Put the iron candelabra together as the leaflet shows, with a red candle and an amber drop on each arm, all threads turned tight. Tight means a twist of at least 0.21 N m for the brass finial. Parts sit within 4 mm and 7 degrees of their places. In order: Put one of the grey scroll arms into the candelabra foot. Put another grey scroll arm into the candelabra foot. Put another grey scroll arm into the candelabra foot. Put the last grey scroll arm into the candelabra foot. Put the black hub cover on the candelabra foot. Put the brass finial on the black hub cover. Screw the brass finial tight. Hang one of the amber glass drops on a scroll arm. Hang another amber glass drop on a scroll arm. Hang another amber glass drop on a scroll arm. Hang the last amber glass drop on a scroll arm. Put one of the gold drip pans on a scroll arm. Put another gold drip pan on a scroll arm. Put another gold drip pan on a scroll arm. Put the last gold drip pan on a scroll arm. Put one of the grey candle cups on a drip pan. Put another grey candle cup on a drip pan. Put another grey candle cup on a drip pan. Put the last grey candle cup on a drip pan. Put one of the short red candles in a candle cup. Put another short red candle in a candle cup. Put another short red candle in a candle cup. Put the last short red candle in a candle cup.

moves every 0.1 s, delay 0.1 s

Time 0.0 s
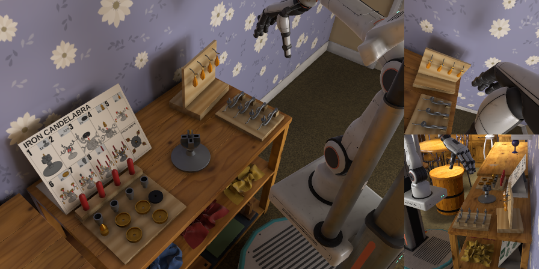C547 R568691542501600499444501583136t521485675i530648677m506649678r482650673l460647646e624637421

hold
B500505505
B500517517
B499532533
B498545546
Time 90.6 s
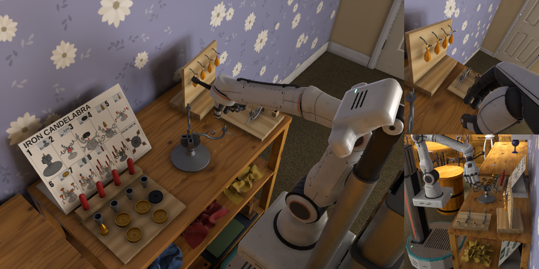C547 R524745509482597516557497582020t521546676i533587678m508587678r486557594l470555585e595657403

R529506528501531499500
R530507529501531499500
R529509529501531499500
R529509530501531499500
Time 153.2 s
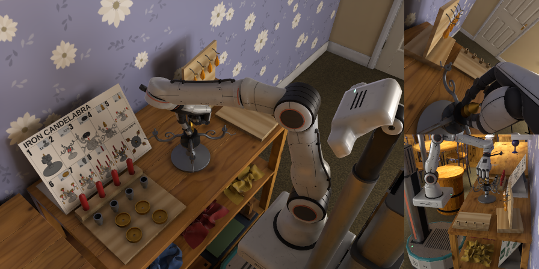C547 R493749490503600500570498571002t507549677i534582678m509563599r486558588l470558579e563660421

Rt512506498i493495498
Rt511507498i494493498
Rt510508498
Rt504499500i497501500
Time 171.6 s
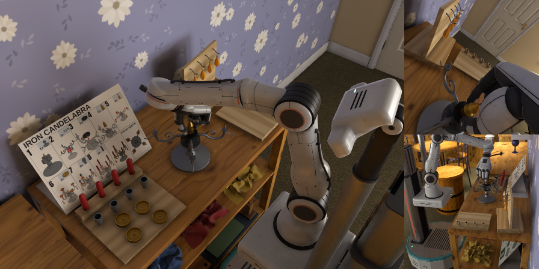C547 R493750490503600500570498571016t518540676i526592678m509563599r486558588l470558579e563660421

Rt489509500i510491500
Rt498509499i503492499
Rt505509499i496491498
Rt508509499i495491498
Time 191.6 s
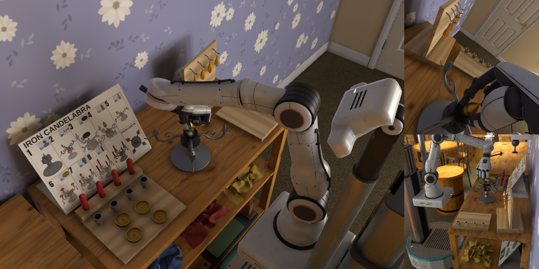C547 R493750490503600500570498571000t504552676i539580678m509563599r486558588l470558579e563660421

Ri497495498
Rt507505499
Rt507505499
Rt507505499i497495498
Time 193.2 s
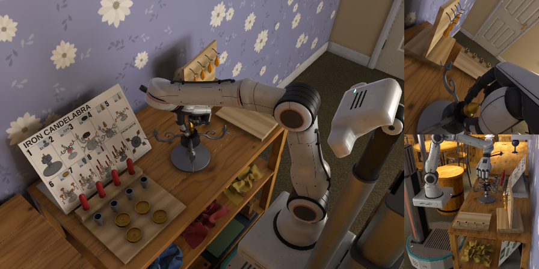C547 R493750490503600500570498571014t514542677i528591678m509563599r486558588l470558579e563660421

Rt505499500i494501500m499499506r500500503l500498504
Rt509498500l501498504
R501498500t506496500i494504500r500500503l501498504
R501491500500500501500t502494500i498506500m500500501r500500502l500500502
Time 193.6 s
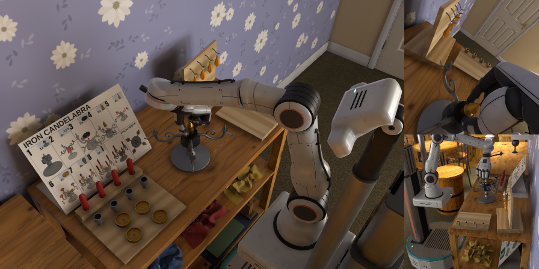C547 R493750490503600500570498571015t519541677i523592678m509562604r486558591l470556582e563660421

R501484500r500499502l500500502
R502481499500500501500
R502484499
R501491500499500501500
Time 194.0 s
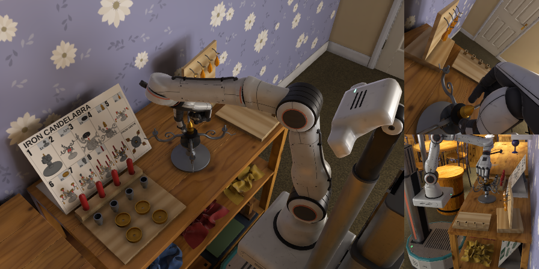C547 R493745490502600500570499571023t521535677i521598678m509562605r486557594l470556585e565660420

R501497500
R501500500500500500500
hold
Ri500501500
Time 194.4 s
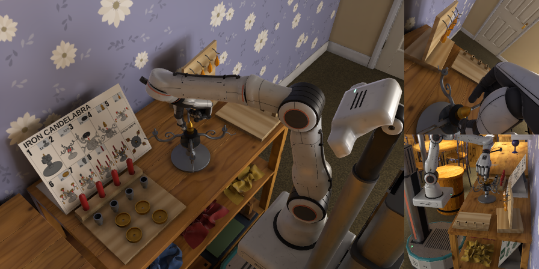C547 R493742490501600499570500571023t521535677i521598678m509562605r486557594l470556585e565660420

Rt500493502i501509502m500500507
Rt500477503i501524503m499505531
Rt500462501i504537501m497537561
Rt500461497i508533498m498569561
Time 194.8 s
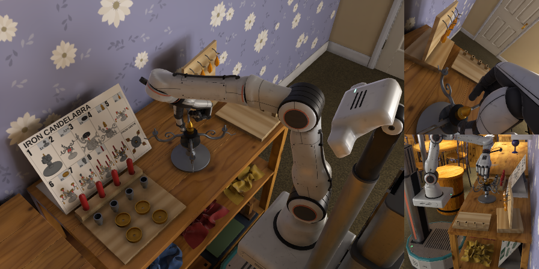C547 R493742490501600499570500571031t521530678i522605680m509561611r486557594l470556585e565660420

Rt500473495i509524495m501577533
Ri507512497m503541508
Rm502521499
hold
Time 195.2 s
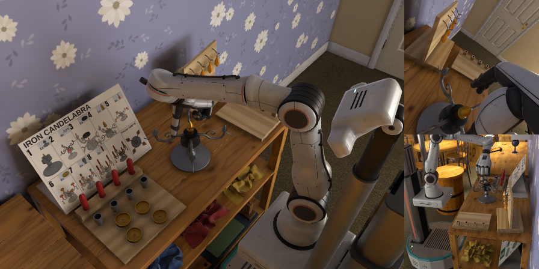C547 R493742490501600499570500571132t521487676i531643679m507637679r486557594l470556585e565660420

hold
hold
R501500500t500506501i500499500m500499500
R501501500t500512502i500493501m500493500
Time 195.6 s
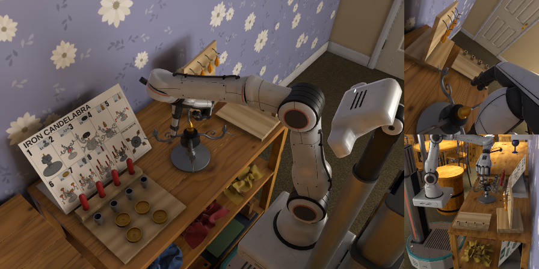C547 R493742490501600499570500571136t521484675i533648677m508649678r486557594l470556585e565660420

R501502500t500516501i500489500m500488500
R501502500t500513500i501493499m501488500
Rt500511500i501496498m501488500
R502501500t500511500i500494499m500488500
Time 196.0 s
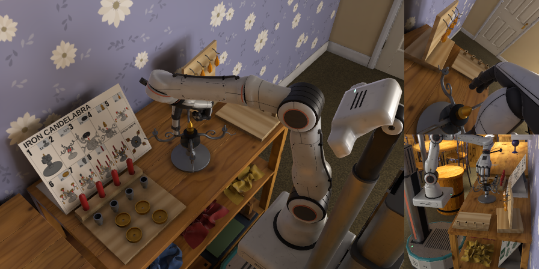C547 R493743490501600500570500571114t521501677i533635679m509637678r486557594l470556585e565660420

R501502500t500514500i500489500m500488500
R501502500t500512500i500488500m500488500
R501502500t500510500i500488500m500488500
R501502500t500509500i500488500m500488500
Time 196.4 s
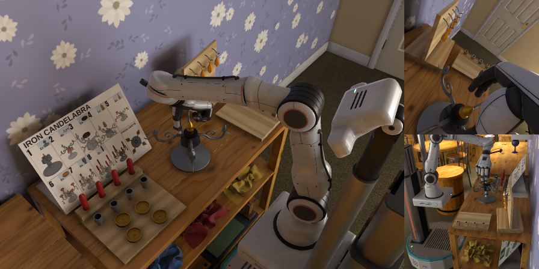C547 R493744490501600499570500571085t521517677i534624678m509621678r486557594l470556585e565660420

Rt500508500i500488500m500488500
R501501500t500508500i500488500m500488500
R501502500t500508500i500488500m500488500
R501502500t500509500i500488500m500488500
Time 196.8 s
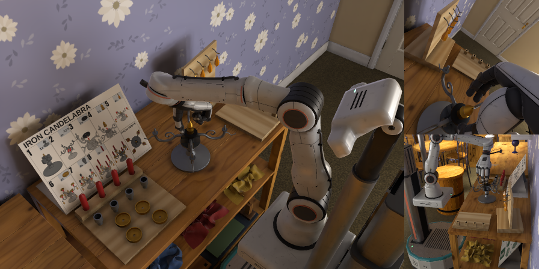C547 R493745490501600499570500571061t521526677i534610678m509607678r486557594l470556585e565660420

R501502500t500510500i500488500m500490500
Rt500509500i500494500m500495500
R501502500t500504500i500495500m500497500
R501502500t500499500i500499500m500499500
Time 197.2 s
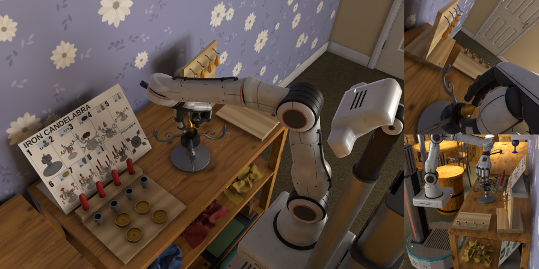C547 R493746490501600499570500571035t521537677i534594678m509593678r486557594l470556585e565660420

R502502499t501504499i500496499m500497499r500500499l500500499
R502501499t500502500i500499500m500499500r499500500l500499500
R501501500t500504499i500498499m500499499r500500499l500500499
R500502501t499500500i500501500m500501500r500500501l501500500
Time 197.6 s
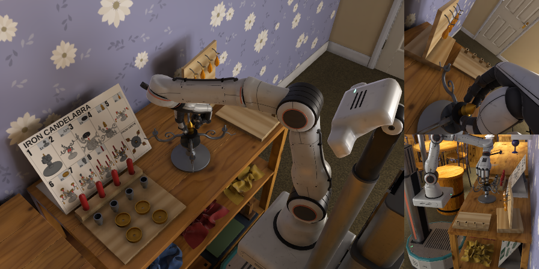C547 R493748489501600499570500571027t522542676i534590678m509590677r486557593l470555584e565660420

R501502500
R501501500t500499501i500501501m500501501
R501501500
R501502500
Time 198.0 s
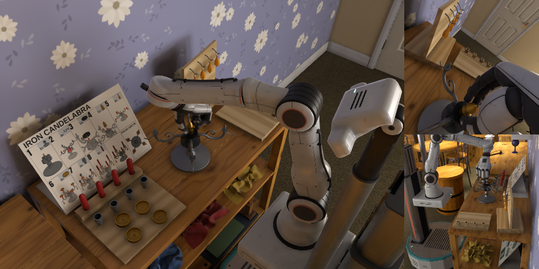C547 R493749490501600499570500571028t521542676i534591678m509591678r486557594l470555584e564660420

R501502500
R501501500
hold
hold
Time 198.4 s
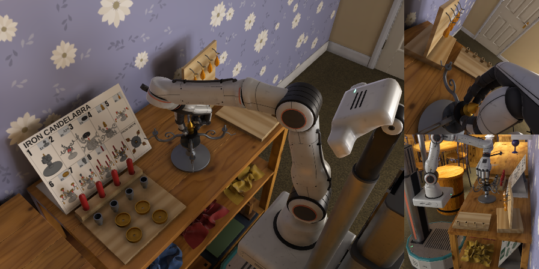C547 R493750490501600499570500571028t521542677i534591678m509591678r486557594l470555584e564660420

Rt500504500i500496500m500497500
Rt500507500i500494500m500495500
Rt500502500i500494500m500495500
Rt500501499i500494500m500495500
Ri500499499m500498500
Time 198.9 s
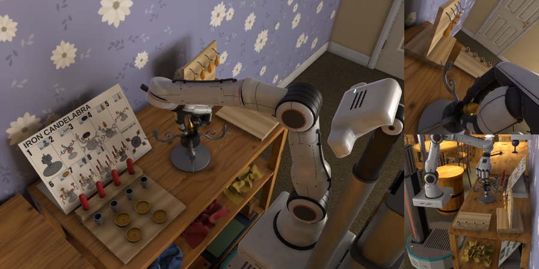C547 R493750490501600499570500571022t521544678i534587679m509587678r486557594l470555584e564660420

Rt501516496i499494498m500495498r500501498l500500499
Rt503529491i498488496m499490495r500500496l500500496
Rt504538487i497483494m499486493r500500496l501500496
R502499500500501500500t504536487m499486493r500500496l501501496
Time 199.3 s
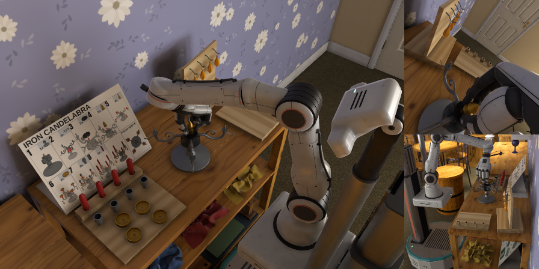C547 R493750490501600499570500571019t521545677i534585678m509585678r486557593l470556584e564660420

R502499500500506500500r500500496l501501496
R502499501501512500500i496483493r500500496
R502499501501515500500t504534487r500501496l500501497
R502499501500515500500r500501496l500501497
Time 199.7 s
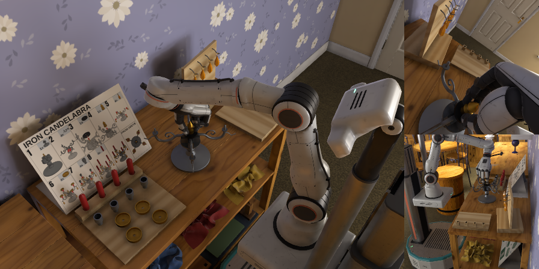C547 R493750489501600500576499564016t520547677i534584678m508584677r486557587l470557578e562661422

R503499500499515499500
R503499500500515499500t507534487i497484494r499501497l500501497
R503499500500515500500
R503499500500515500500r499502498l500501498
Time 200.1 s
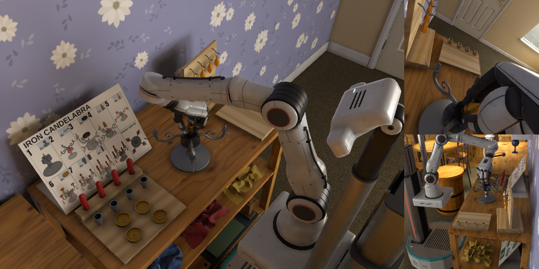C547 R493750490501600500589499546016t519547677i534584678m508584677r486558582l470558574e556664425

R503499500500515500500
R503499500500516500500
R503498499499516500500t509534487r500502498
R503498499499516500500
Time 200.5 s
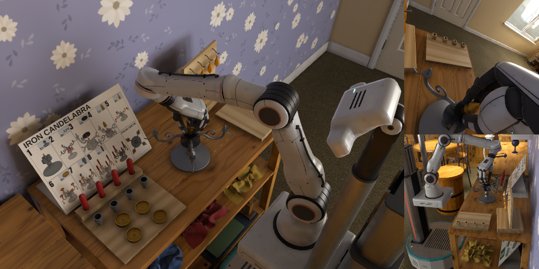C547 R493750490501600500597499525015t517547676i534583677m508584677r486559581l469559572e551666429

R503498499500515500500
R503498499500515500500
R503498499499516500500t511534487
R503498499499515500500
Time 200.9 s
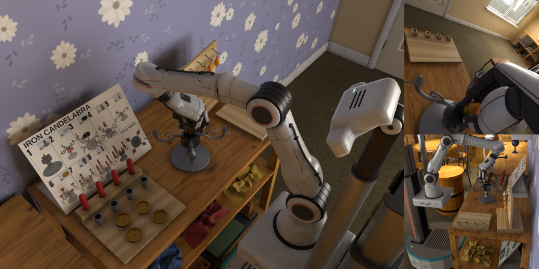C547 R493750490501600500600499503015t517547676i534583677m508584677r486561579l469559572e548669432

R503498499500512500500
R503498498500508500500t513534487
R503498499499507500500
R503498499499506500500
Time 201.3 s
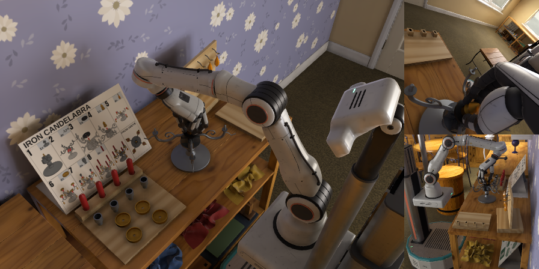C547 R493750490501600500599499487015t518547677i534583677m508584677r486561579l469559572e546671435

R503498499500506500500
R503498499500506500500
R503498499499505501500
R503498499499506501500
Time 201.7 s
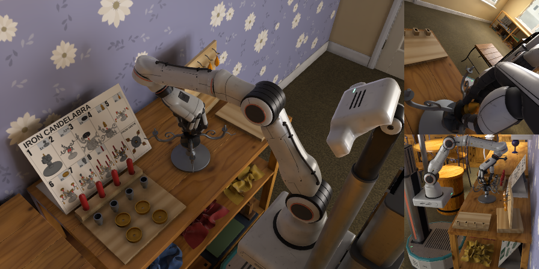C547 R493750490501600500598499479015t518547677i534583677m508584677r486561579l469559572e545672437

R503498499500506500500
R503498499500506500500t512535486i496484494
R503498498500506500500
R503498498500506500500
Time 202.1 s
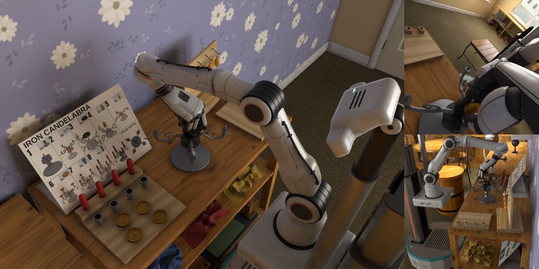C547 R493750490501600500596499472015t518547677i534583677m508584677r486561579l469559572e545672438

R502498499500506500500
R502498499499506500500t513535486
R503498498499506500500
R503498498500506501500
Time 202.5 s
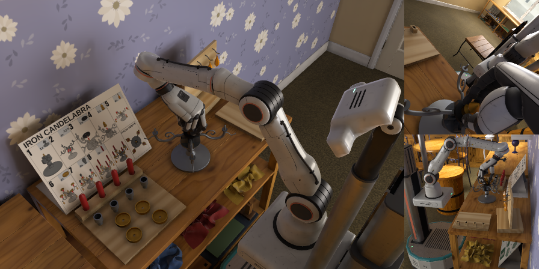C547 R493750490501600500594498465015t518547676i534583677m508584677r486561579l469559572e544673439

R503498498500506501500
R502497498500506500500
R502498498499506500500t514536486
R502498498499506501500
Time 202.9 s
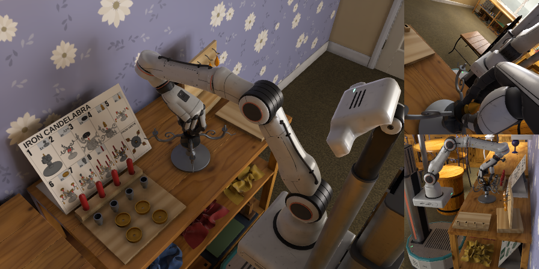C547 R493750490501600500591499458015t518547676i534582677m508583677r486561579l469559572e544674440

R501499500500499500500
hold
hold
hold
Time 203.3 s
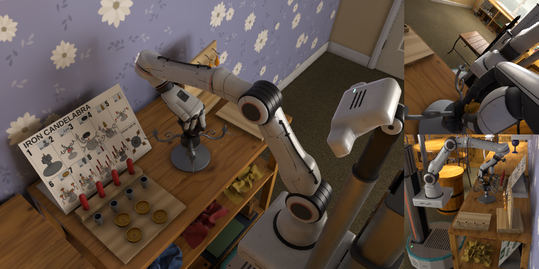C547 R493750490502600500591498459015t519547676i534583677m508583677r486561579l469559572e544674440

hold
hold
Rt514535486
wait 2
R502498499500507501500
R503497498500514502500
R502497498500517502500
R502497498500516501500
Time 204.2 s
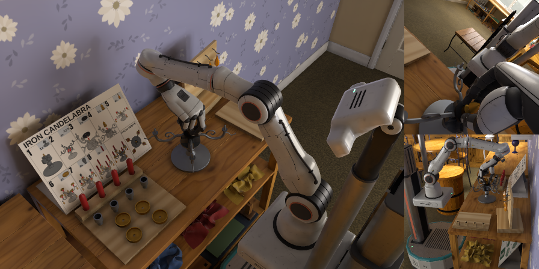C547 R493750490501600500587499450015t521546677i534582677m508584677r486561579l469559572e544674441

R502497498500510501500
hold
hold
hold
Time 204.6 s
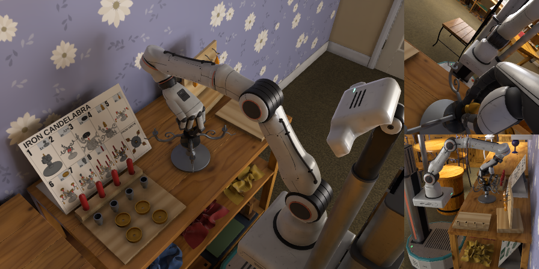C547 R493750490500600500580500439015t520546677i534582677m508584677r486561579l469559572e545675443

hold
hold
Rt515536486
R501499499500500500500
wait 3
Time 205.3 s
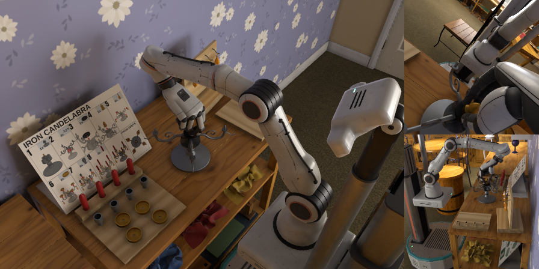C547 R493750490501600500580500441015t520546677i534582677m508584677r486561579l469559572e545675443

R501499500500500500500
hold
hold
hold
R501499500500500500500
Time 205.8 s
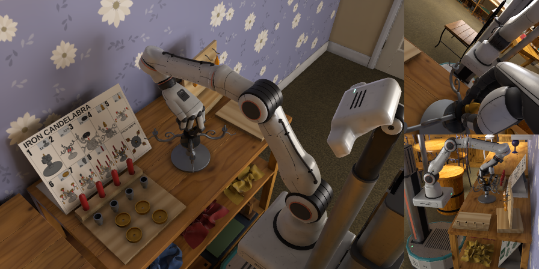C547 R493750490501600500581499442015t521547677i534582677m508584677r486561579l469559572e544675443

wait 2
Rr500500499
Rt513534487l499501500
Rt507517495i498493497m500493497r501500500l499500500
Rt500499500i500501500m500499500
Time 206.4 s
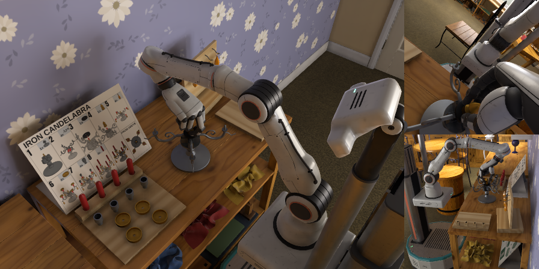C547 R493750490501600500582499442015t521547677i534582677m508584677r486561579l468559572e544675443

Rm500501500
Rt500499500i500501500m500501500
Rt501499500i500502500m500502500r499500500l501500500
Rt501498500i500503500m500503500
Rt501491499i500510500m500510499r499497504l502497503
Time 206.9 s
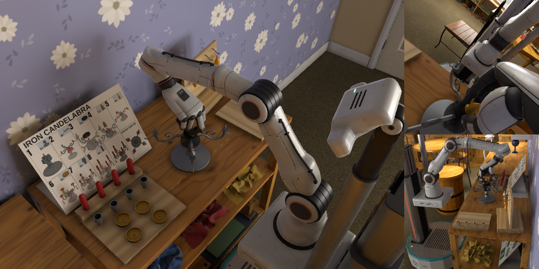C547 R493750490501600500581499442020t520544677i534584677m508587678r487561579l468559572e544675443

Rt501490500i499514500m500512500r500497509l501499504
Rt500493500i499510501m501507501r500497509l501498508
Rt500498500r500499503l501499505
R502497499500499501500r500500503l500499503
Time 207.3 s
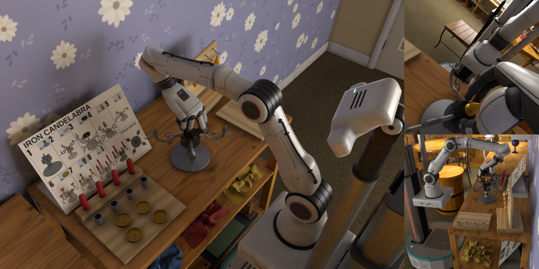C547 R493750490501600500581499442043t521534677i534598678m509599678r486557587l469557577e544675443

R502493499500495501500i500499500r500501504l500500502
R502488499501487501500l500500502
R501483499500478500500r500500503l501500502
R502481500502476501500l501500503
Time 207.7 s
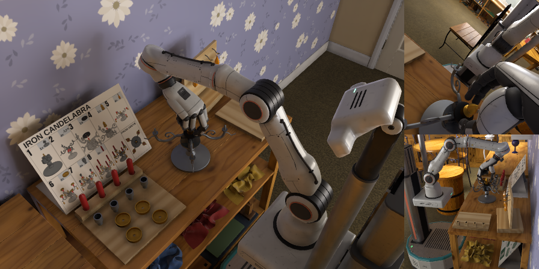C547 R493748490500600500586501450042t521534676i533598678m509598678r486558592l469556581e545674441

R503482502506479503500
R504481503510482505500
R505481504511485507500
R505483504510488507500
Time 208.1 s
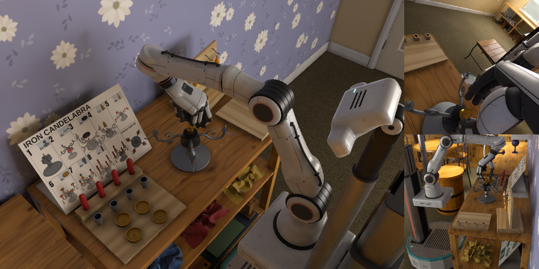C547 R494740491494600507598507481042t521534676i534598678m509598678r486557593l470556584e551667433

R504486503508491506500r500500501
R502492502505494504500
hold
R501499500
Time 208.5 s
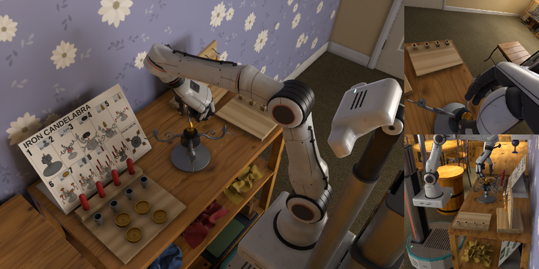C547 R494734493484597517598517497042t521534676i533598678m509598678r486557594l470556584e561662425

hold
hold
Rt500498501i500504501m500499499
Rt500487503i498517503m498484489
Rt500469502i496529502m498472467
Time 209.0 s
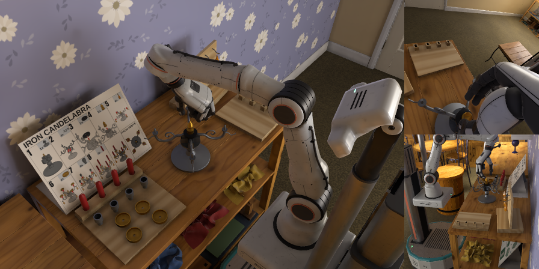C547 R494734493484597518599517497043t521534677i534599679m509598678r486557594l470556584e561662425

Rt500461499i492536499m500468443
Rt501469497i491529496m501483446
Rt500480496i492519495m502496468
Ri496507497m501500487
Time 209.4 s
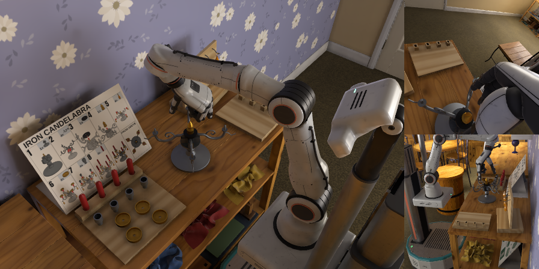C547 R494734493484597518599517497086t521494677i525641679m508562619r486557594l470556584e561662425

Ri499505498
hold
hold
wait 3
R504491505501499501500t500511502i499496501
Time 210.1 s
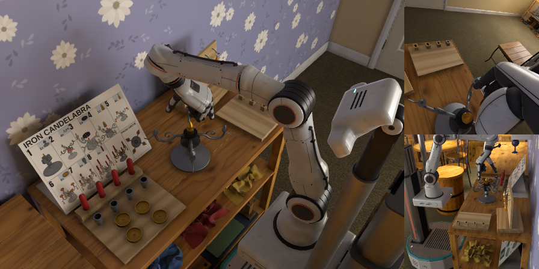C547 R494734493484597518599517497097t521484675i522644678m509562606r486557594l470556584e561662425

R507484513501498501500t500516502i499490501
R513482527501495501500t500515501i500491500
R517486541502492502500t500511500i500495499
R521489551503491503500t500510500i500498498
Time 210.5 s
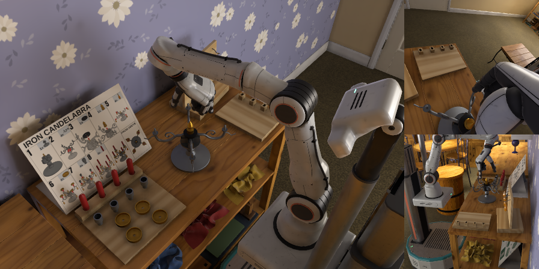C547 R497729500482597518598518501076t521500677i521633680m509562606r486557594l470556584e562662426

R523492555503490503500t500511500i500495499
R524495556503490503500t500511500i500492499
R523497556504490504500t500509500i500491500
R523499557504490504500t500509500i500489500
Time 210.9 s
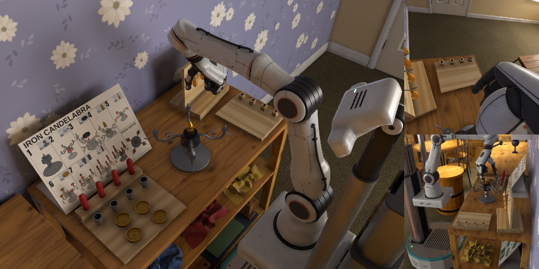C547 R506726523475595517596522516059t521513677i521626678m509562606r486557594l470556584e566662430

R523500557504490503500t500509500i500488500
R523502558504490504500t500509500i500489500
R522503557504490504500t500509500i500488500
R521504557504490504500t500509500i500487500
